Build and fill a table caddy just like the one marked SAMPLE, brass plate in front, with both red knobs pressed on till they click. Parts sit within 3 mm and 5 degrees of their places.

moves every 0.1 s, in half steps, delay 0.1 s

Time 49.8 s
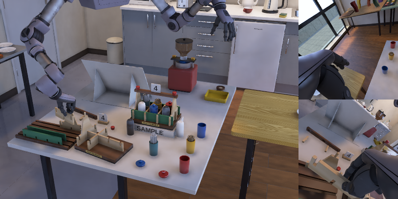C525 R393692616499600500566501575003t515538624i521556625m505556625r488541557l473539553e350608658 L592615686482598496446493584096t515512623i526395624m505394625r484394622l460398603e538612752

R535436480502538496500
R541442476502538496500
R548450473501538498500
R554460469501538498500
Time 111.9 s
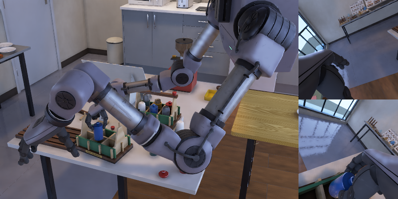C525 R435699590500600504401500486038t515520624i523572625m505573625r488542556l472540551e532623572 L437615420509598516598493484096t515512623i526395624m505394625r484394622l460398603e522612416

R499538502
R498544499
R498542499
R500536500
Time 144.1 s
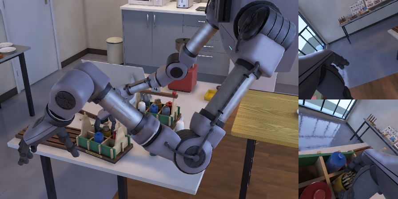C525 R443712604499600500401499486039t515518624i523572625m505572626r488542556l472540551e527619580 L437615420509598516598493484096t515512623i526395624m505394625r484394622l460398603e522612416

Rt501500500i500501500m500501500
Rt500499500i500501500m500501500
Rt500495500i501505500m500505500
Ri501506500m500507500r500499505l500499504
Rt500498500i500504500m500505500r500498506l501498505
Rm500501500r500498506l501498506
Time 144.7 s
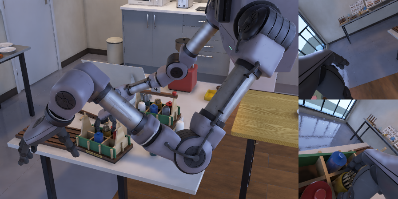C525 R443713604499600500401499486048t515515624i523578625m505578626r488542557l472540552e527619580 L437615420509598516598493484096t515512623i526395624m505394625r484394622l460398603e522612416

R500488500r500499505l500499504
R500468500r500500504l500500503
R502446501l500500502
R500426500
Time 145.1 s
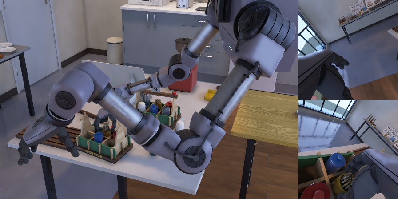C525 R443710604499600500401499486050t515515624i523579625m505579626r489540564l473538558e531621581 L437615420509598516598493484096t515512623i526395624m505394625r484394622l460398603e522612416

R500412500r500500501
R500406500
R499416502
R498436499
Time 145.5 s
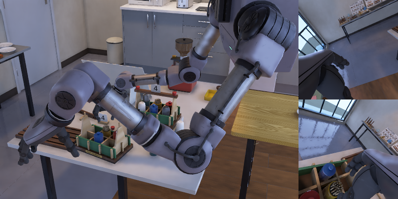C525 R443692604499600501401499486049t515515624i523579625m505579626r489540566l473538559e542624584 L437615420509598516598493484096t515512623i526395624m505394625r484394622l460398603e522612416

R498464499
R500484500
hold
hold
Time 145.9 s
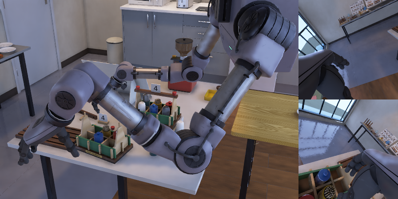C525 R443683604499600500401499486049t515515624i523579625m505579626r489540566l473538559e544624587 L437615420509598516598493484096t515512623i526395624m505394625r484394622l460398603e522612416

hold
B499499501
B498497504
B495495508
B492491513
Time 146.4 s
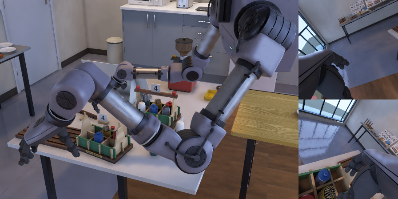C525 R443683604499600500401499485049t515515624i523579625m505579626r489540566l473538559e544624587 L437615420509598516599493484096t515512623i526395624m505394625r484394622l460398603e523612416

B489488517
B487485522
B484482526
B481479530
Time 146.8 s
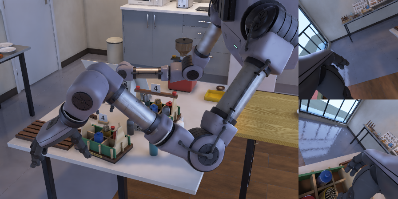C525 R442683602499600500402499481049t515515624i523579625m505579626r489540566l473538559e544624590 L446615418508598516599493489096t515512623i526395624m505394625r484394622l460398603e531612419

B479476534
B477473538
B475470542
B473468545
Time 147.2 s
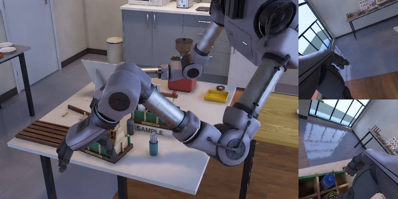C525 R442683597499600500404499471049t515515624i523579625m505579626r489540566l473538559e544624596 L464615415506598517600494499096t515512623i526395624m505394625r484394622l460398603e549612424

B470465549
B468463552
B466459557
B465458559
